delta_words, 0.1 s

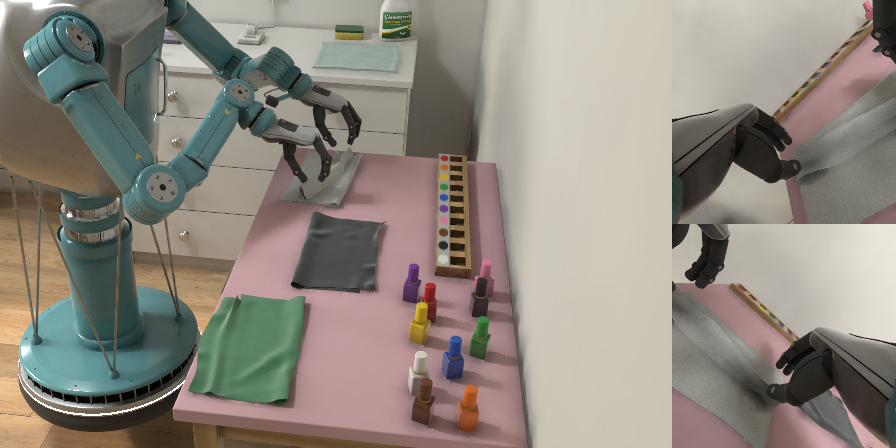R -29 748 1478, 30 95 -7, 93 -31 -19, 26, tips 15 27 124, 21 68 126, 4 68 125. L 33 748 1659, 30 95 -6, -93 31 19, 26, tips 15 -26 124, 21 -68 125, 4 -67 125. Base. Camera 1560, 1 51 86, 100 -3 0

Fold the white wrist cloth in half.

R right 8 near 1 tipaway 1 tipleft 2 close 10t500505500i500494500m500495500 L right 9 near 4 tipleft 2 close 8t500496500i500505500m500505500
